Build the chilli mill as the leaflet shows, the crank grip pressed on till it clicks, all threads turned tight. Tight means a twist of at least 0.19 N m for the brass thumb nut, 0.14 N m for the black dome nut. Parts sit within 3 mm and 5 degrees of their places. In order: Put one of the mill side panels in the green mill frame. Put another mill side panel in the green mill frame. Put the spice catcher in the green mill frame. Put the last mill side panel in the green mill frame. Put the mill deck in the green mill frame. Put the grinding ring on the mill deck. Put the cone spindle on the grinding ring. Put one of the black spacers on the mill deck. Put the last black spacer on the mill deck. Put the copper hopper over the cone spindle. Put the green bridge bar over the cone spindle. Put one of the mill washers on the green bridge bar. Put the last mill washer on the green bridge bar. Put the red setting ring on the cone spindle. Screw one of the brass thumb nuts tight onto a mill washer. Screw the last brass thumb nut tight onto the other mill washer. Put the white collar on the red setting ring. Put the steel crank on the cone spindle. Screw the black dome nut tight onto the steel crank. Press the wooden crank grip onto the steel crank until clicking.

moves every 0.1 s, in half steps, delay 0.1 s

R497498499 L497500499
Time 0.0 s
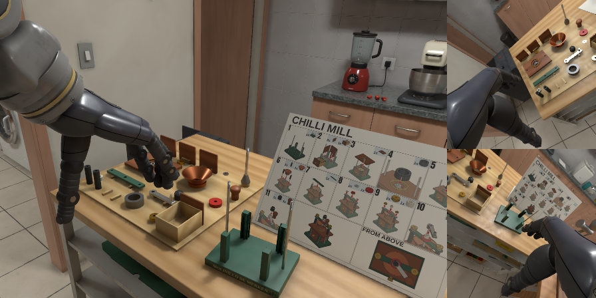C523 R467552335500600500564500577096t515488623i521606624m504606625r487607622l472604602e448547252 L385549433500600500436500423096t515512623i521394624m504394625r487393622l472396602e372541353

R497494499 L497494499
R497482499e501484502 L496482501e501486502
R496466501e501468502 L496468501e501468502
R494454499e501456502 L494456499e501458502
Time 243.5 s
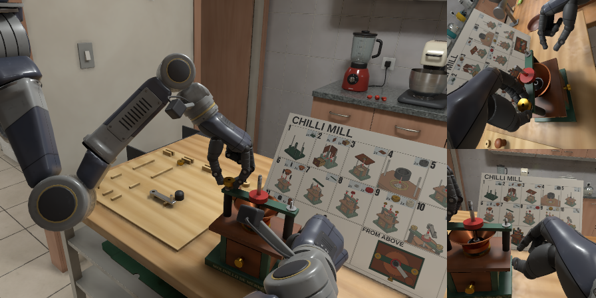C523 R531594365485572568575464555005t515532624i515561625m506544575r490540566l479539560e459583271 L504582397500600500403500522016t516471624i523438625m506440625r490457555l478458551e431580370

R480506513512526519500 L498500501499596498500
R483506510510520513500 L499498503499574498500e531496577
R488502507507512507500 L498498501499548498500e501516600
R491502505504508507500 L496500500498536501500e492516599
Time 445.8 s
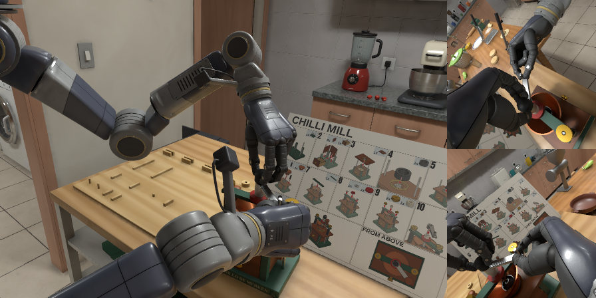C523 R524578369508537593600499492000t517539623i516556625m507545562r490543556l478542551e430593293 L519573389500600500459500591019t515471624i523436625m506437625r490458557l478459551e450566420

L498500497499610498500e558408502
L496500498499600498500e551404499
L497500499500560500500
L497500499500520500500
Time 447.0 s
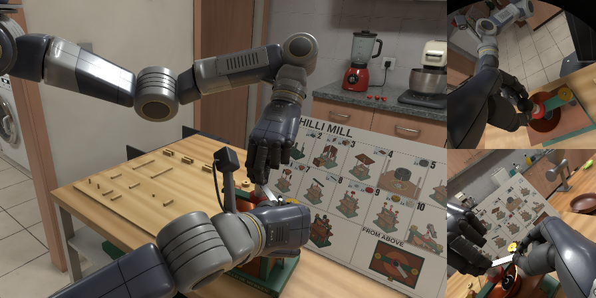C523 R524578369507537593600500492000t517539623i517556625m507545562r490543556l478542551e429593293 L518573388500600500545500589020t514472624i523436625m506437625r490457556l478458550e463544420

L498500501500412500500t500503499i500496500m500496500
L497500502499394498500e438582533
L497498502499392498500
L496498500498392501500i500499500m500499500r500502503l500501501
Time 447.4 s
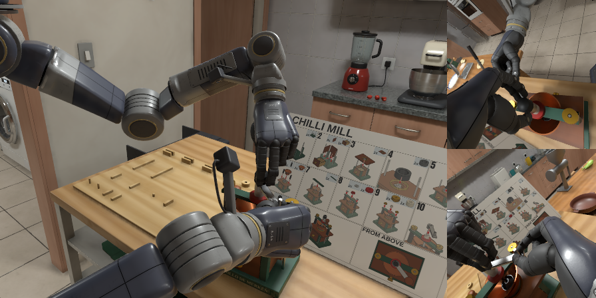C523 R524578369508537593600500492000t517539623i517556625m507545562r490543556l478542551e430593293 L519573388500600501480499598027t514475624i523432625m506433625r490457556l478458550e454557425

L499498498498392501500t501500500m500499500r500502506l501502505
Rt500517493 L500500500500392500500r500502506l500502504
L499500498500392500500m500499500r500500503l501501506
L499500498498394501500r500500502
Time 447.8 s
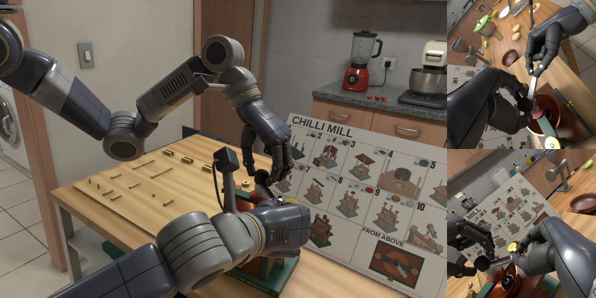C523 R524578369508537593600500492000t517539623i517556625m507545562r490543556l478542551e430593293 L519573388500600500414500552028t515475624i523431625m506432625r490460562l478460555e443570424

L500498500498394501500r500500502l501501504
L498500501501392502500r500500502l500500502
L498500501501396502500t500497500i500504500m500503500r500500503l500500502
L500500500500418500500i500505500m500504500l500500501
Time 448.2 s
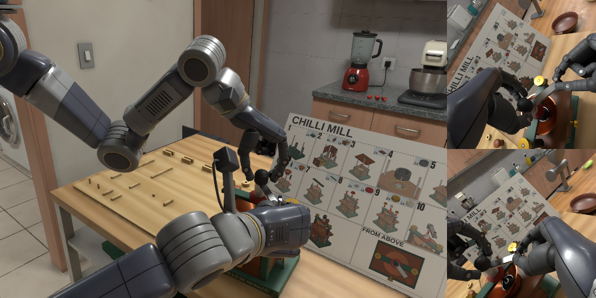C523 R524578369508537593600500492000t517539623i517556625m507545562r490543556l478542551e430593293 L519573388500600499401500483029t515475624i523431625m506431625r490460564l479461559e444573416

L499500498503444501500m500504500
L498500501501456502500t501499500i500500499m500499500
L498498501501458502500t501495499i500501499m500500499r500500499l500500498
L499498503500460500500t501491498i500503499m500502499r500500497l501500497e512498450
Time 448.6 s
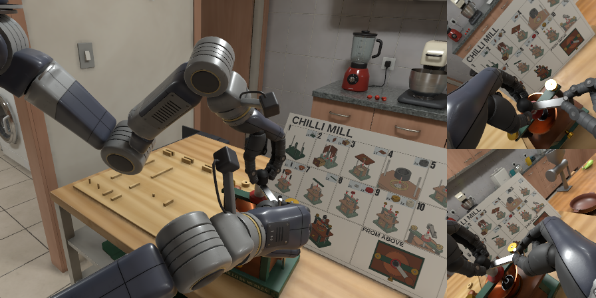C523 R524578369508537593600500492000t517539623i517556625m507545562r490543556l478542551e430593293 L519573388500600500424500434023t515473624i523436625m506434625r490460566l478461560e449571409

L498500501500476500500t501493498i500503499e500508446
L497502499501500502500t501494499i500501500m500501500r500500497l501499497
L499500503501544502500m500502500r500500497
L499500503500586500500t502494499i499503500m500503499l500500498
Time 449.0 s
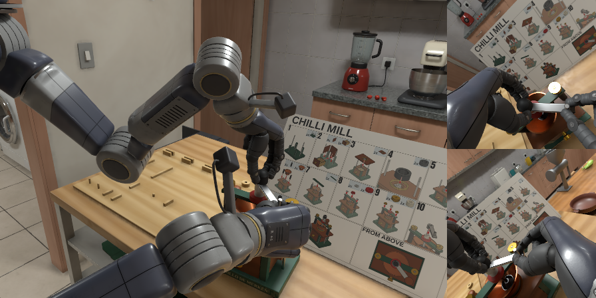C523 R524578369507537593600500492000t517539623i517556625m507545562r490543556l478542551e430593293 L519573388500600500430500429020t515471623i524436625m506435624r490460562l479460556e450571401

L498500504499604498500t501493499m500504499r500500497l500500498
L498500504499608498500t499492498i500503499m500504499l500500498
L497500502500610500500t498492498r500499497l500499498
L498500501499610498500t497491498i500505499m500505499l500499498
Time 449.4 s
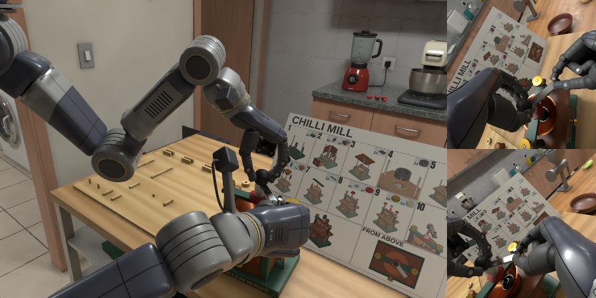C523 R524578369508537593600500492000t517539623i517556625m507545562r490543556l478542551e430593293 L518573388499600500400499498019t517470624i524437625m506436625r490460559l479460554e443576410

Rt499517494 L499500503499610498500r500499498l500499498
L499500503499608498500i499504499r500499498
L499500503499608498500
L499500503499610498500
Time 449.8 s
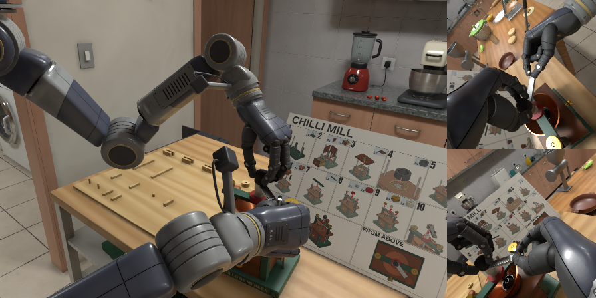C523 R524578369508537593600500492000t517539624i517556625m507545562r490543556l478542551e430593293 L518573388499600501431499572018t516471624i524438625m506436625r490458557l478459551e445572418

L501500502499610498500r499498499l500499499
L500500500497608499500
L500500500498596501500
L502500499500584500500e545424493
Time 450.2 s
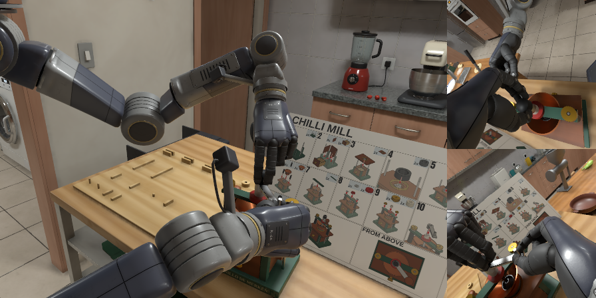C523 R524578369508537593600500492000t517539624i517556625m507545562r490543556l478542551e430593293 L518573388500600500505500600018t517470624i523438625m506436625r490457555l478458550e455558421

L501500497499572498500t497491497e538426498
L500500500499544498500
hold
hold
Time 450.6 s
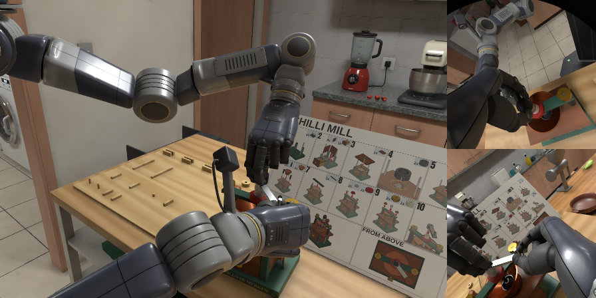C523 R524578369508537593600500492000t517539624i517556625m507545562r490543556l478542551e430593293 L518573389500600500545500589018t517470624i524438625m507436625r490457555l478458550e463545420

Lt496491498m500505498
L498500501
Rt498517493
hold
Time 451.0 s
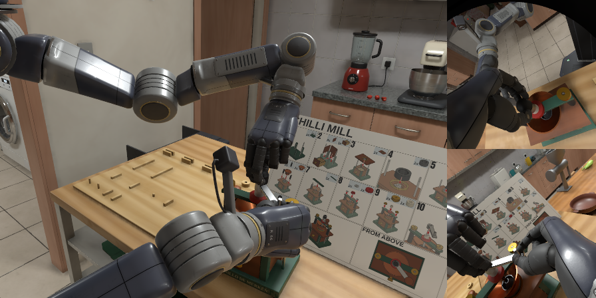C523 R524578369508537593600500492000t517539624i517556625m507545562r490543556l478542551e430593293 L518573389501600500546500589018t516470624i523438625m507436625r490457555l478458550e463545420

hold
L501500497500498500500t498493498i500502500
L502500496500490500500t499497499i500501500m500502499
L501500497500452500500t500501500i500499500m500499500
L501500497500412500500t500502500i500498500m500498500
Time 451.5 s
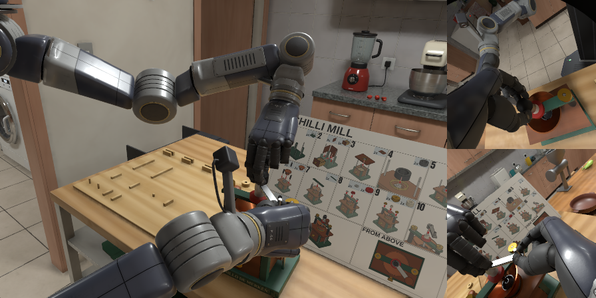C523 R524578369508537593600500492000t517539624i517556625m507545562r490543556l478542551e430593293 L518573388500600501538499592020t516471624i524438625m507436625r490457555l478458550e462545420

L500500500498394501500t500503500i500497500m500497500
L498500501498392501500m500497500
L497498499498392501500
L497498499500392500500i500499500m500498500
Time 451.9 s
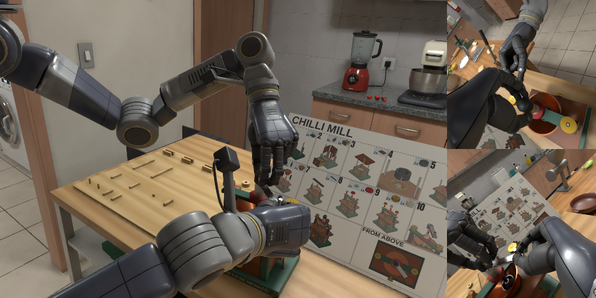C523 R524578369507537593600500492000t517539624i517556625m507545562r490543556l478542551e430593293 L519573388500600501471499596025t515474624i524435625m507433625r490457555l478458550e451562424

L497498499500392500500i500498500r500501502l500501501
L499500498500392500500i500498500r500502506l501502505e475532482
L499500498500392500500i500498500r500502504l501502507
L500498500500394500500m499500500r500502506
